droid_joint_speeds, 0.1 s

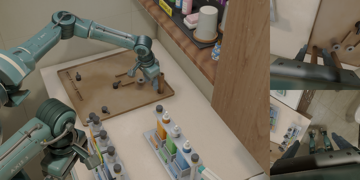R joints 119 15 -92 87 118 -97 74, 416 -9 353, 0 0 -100, 0 -100 0, 110. L joints 75 92 -90 79 85 -67 -136, 361 657 88, 11 16 -98, -82 58 0, 51. Torso joints 464. Base. Camera 750 -380 1063, -30 67 -67, 92 39 -2

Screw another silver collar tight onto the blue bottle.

[0.00, 0.00, 0.00, 0.01, 0.00, 0.00, 0.01, 0.00, -0.22, 0.26, -0.19, -0.16, 0.08, 0.45, 0.15, 0.54, 0.000, 0.000, 0.000, 0.00]
